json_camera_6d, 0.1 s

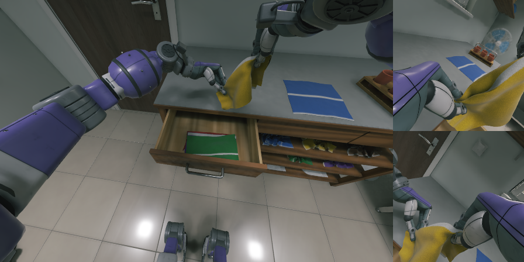R 154 -181 333, 7 33 94, -3 -94 34, 0, tips 15 39 125, 22 50 126, 6 49 126, -13 47 122. L 103 -146 465, 62 78 8, -69 59 -41, 0, tips 15 -37 125, 22 -50 126, 2 -49 125, -13 -47 121. Base. Head 8 56. Camera 1225, 0 -56 -83
{"right": {"position": [0.154, -0.181, 0.333], "rotation": [-0.997, 0.056, 0.055, -0.034, -0.941, 0.338], "gripper": 0.000, "thumb": [0.015, 0.039, 0.125], "index": [0.022, 0.050, 0.126], "middle": [0.006, 0.049, 0.126], "ring": [-0.013, 0.047, 0.122]}, "left": {"position": [0.103, -0.146, 0.465], "rotation": [0.369, -0.198, -0.908, -0.695, 0.590, -0.411], "gripper": 0.000, "thumb": [0.015, -0.037, 0.125], "index": [0.022, -0.050, 0.126], "middle": [0.002, -0.049, 0.125], "ring": [-0.013, -0.047, 0.121]}, "base": [0.000, 0.000, 0.000], "head": [0.140, 0.978]}

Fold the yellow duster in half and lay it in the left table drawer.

{"right": {"position": [0.159, -0.173, 0.339], "rotation": [-0.998, 0.033, 0.049, -0.013, -0.935, 0.354], "gripper": 0.000, "thumb": [0.020, 0.074, 0.107], "index": [0.018, 0.029, 0.115], "middle": [0.005, 0.037, 0.120], "ring": [-0.013, 0.047, 0.122]}, "left": {"position": [0.089, -0.142, 0.464], "rotation": [0.446, -0.153, -0.882, -0.654, 0.617, -0.438], "gripper": 0.001, "thumb": [0.019, -0.072, 0.108], "index": [0.019, -0.029, 0.116], "middle": [0.005, -0.039, 0.120], "ring": [-0.013, -0.047, 0.122]}, "base": [0.000, 0.000, 0.000], "head": [0.139, 0.976]}
